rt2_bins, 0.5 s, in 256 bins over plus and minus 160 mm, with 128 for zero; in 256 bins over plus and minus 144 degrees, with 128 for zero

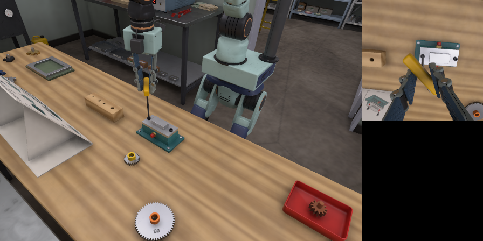R 503 -56 197, 1 0 -100, -35 94 0, 29. Base. Camera 964 439 596, -62 -47 -63, -62 78 3

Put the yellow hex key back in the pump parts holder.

0 128 127 128 128 128 155 254 128 128 128
